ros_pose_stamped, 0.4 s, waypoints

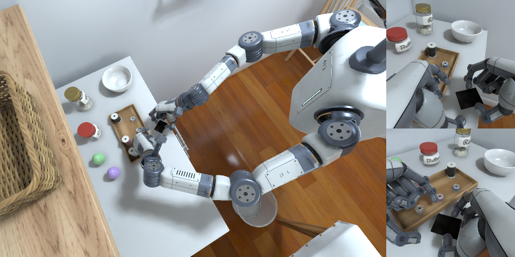R 575 193 867, 12 54 -83, 97 -23 0, 19, tips 17 23 107, 18 69 108, 6 45 64, -10 43 57, -22 41 52. L 583 234 891, -13 -63 -76, -98 18 1, 40, tips 15 -9 122, 15 -84 123, 6 -43 74, -10 -40 66, -21 -39 59. Camera 375 409 1607, 9 -31 -95, -97 -26 -1
right_pose: {position: {x: 0.5754, y: 0.1927, z: 0.8670}, orientation: {x: -0.749, y: -0.595, z: -0.226, w: 0.182}}
right_gripper: {position: 0.0194}
right_thumb: {thumb_x: 0.0167, thumb_y: 0.0226, thumb_z: 0.1072}
right_index: {index_x: 0.0177, index_y: 0.0691, index_z: 0.1081}
right_middle: {middle_x: 0.0061, middle_y: 0.0448, middle_z: 0.0637}
right_ring: {ring_x: -0.0102, ring_y: 0.0428, ring_z: 0.0570}
right_little: {little_x: -0.0216, little_y: 0.0413, little_z: 0.0518}
left_pose: {position: {x: 0.5825, y: 0.2344, z: 0.8905}, orientation: {x: 0.601, y: -0.721, z: 0.215, w: 0.270}}
left_gripper: {position: 0.0398}
left_thumb: {thumb_x: 0.0154, thumb_y: -0.0090, thumb_z: 0.1215}
left_index: {index_x: 0.0152, index_y: -0.0844, index_z: 0.1229}
left_middle: {middle_x: 0.0059, middle_y: -0.0433, middle_z: 0.0735}
left_ring: {ring_x: -0.0096, ring_y: -0.0402, ring_z: 0.0656}
left_little: {little_x: -0.0210, little_y: -0.0393, little_z: 0.0592}

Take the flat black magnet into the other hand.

right_pose: {position: {x: 0.5759, y: 0.1925, z: 0.8717}, orientation: {x: -0.743, y: -0.602, z: -0.224, w: 0.188}}
right_gripper: {position: 0.0040}
right_thumb: {thumb_x: 0.0167, thumb_y: 0.0270, thumb_z: 0.1054}
right_index: {index_x: 0.0184, index_y: 0.0635, index_z: 0.1060}
right_middle: {middle_x: 0.0061, middle_y: 0.0448, middle_z: 0.0639}
right_ring: {ring_x: -0.0103, ring_y: 0.0430, ring_z: 0.0571}
right_little: {little_x: -0.0211, little_y: 0.0412, little_z: 0.0520}
left_pose: {position: {x: 0.5831, y: 0.2323, z: 0.8907}, orientation: {x: 0.602, y: -0.721, z: 0.215, w: 0.270}}
left_gripper: {position: 0.0434}
left_thumb: {thumb_x: 0.0145, thumb_y: -0.0063, thumb_z: 0.1197}
left_index: {index_x: 0.0148, index_y: -0.0865, index_z: 0.1201}
left_middle: {middle_x: 0.0059, middle_y: -0.0433, middle_z: 0.0737}
left_ring: {ring_x: -0.0097, ring_y: -0.0402, ring_z: 0.0664}
left_little: {little_x: -0.0214, little_y: -0.0394, little_z: 0.0595}
